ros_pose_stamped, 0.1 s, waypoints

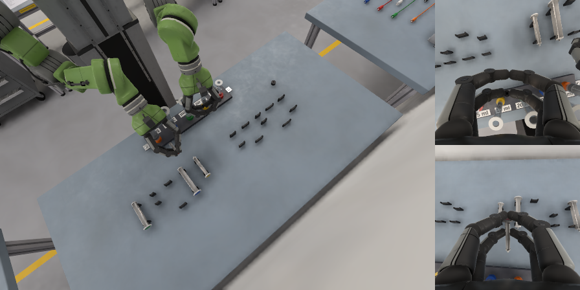R 503 -61 134, 69 7 -72, 7 -100 -4, 0, tips 18 -6 146, 18 7 146, -18 10 147, -18 -10 147. L 455 91 128, 33 -8 -94, -26 -97 0, 0, tips 18 9 130, 18 -4 130, -18 -12 131, -18 11 130. Base. Camera 771 -56 675, -33 18 -93, 61 79 -7
right_pose: {position: {x: 0.5026, y: -0.0609, z: 0.1336}, orientation: {x: -0.928, y: -0.025, z: -0.370, w: 0.029}}
right_gripper: {position: 0.0000}
right_thumb: {thumb_x: 0.0185, thumb_y: -0.0060, thumb_z: 0.1462}
right_index: {index_x: 0.0184, index_y: 0.0070, index_z: 0.1462}
right_middle: {middle_x: -0.0184, middle_y: 0.0096, middle_z: 0.1473}
right_ring: {ring_x: -0.0184, ring_y: -0.0099, ring_z: 0.1472}
left_pose: {position: {x: 0.4554, y: 0.0905, z: 0.1279}, orientation: {x: 0.977, y: -0.128, z: 0.172, w: 0.021}}
left_gripper: {position: 0.0000}
left_thumb: {thumb_x: 0.0181, thumb_y: 0.0087, thumb_z: 0.1304}
left_index: {index_x: 0.0184, index_y: -0.0043, index_z: 0.1300}
left_middle: {middle_x: -0.0184, middle_y: -0.0120, middle_z: 0.1308}
left_ring: {ring_x: -0.0184, ring_y: 0.0112, ring_z: 0.1302}
base: {forward: 0.0000, left: 0.0000, turn_left: 0.000}

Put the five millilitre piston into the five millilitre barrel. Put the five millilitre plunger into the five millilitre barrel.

right_pose: {position: {x: 0.4995, y: -0.0541, z: 0.1355}, orientation: {x: -0.929, y: -0.027, z: -0.369, w: 0.027}}
right_thumb: {thumb_x: 0.0185, thumb_y: -0.0027, thumb_z: 0.1451}
right_index: {index_x: 0.0184, index_y: 0.0036, index_z: 0.1448}
right_middle: {middle_x: -0.0184, middle_y: 0.0032, middle_z: 0.1451}
right_ring: {ring_x: -0.0184, ring_y: -0.0036, ring_z: 0.1448}
left_pose: {position: {x: 0.4523, y: 0.0977, z: 0.1285}, orientation: {x: 0.976, y: -0.126, z: 0.176, w: 0.024}}
left_thumb: {thumb_x: 0.0181, thumb_y: 0.0074, thumb_z: 0.1296}
left_index: {index_x: 0.0184, index_y: -0.0020, index_z: 0.1285}
left_middle: {middle_x: -0.0184, middle_y: -0.0085, middle_z: 0.1293}
left_ring: {ring_x: -0.0184, ring_y: 0.0081, ring_z: 0.1289}
base: {forward: -0.0289, left: 0.0689, turn_left: 0.002}
